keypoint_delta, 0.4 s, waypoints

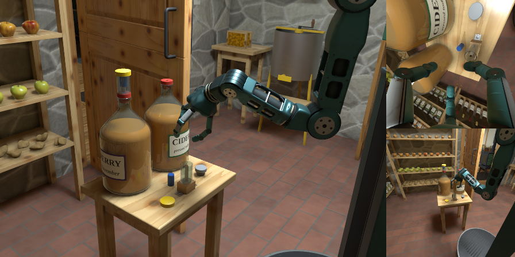R -13 451 1048, -47 88 8, 36 28 -89, 62, tips 0 -39 152, 34 19 152, -34 20 152. Base. Camera 656, 1 39 92, 100 -3 0

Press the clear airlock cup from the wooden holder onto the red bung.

R512568489501505484501497491t500500500i500500500m500500500 B500500500
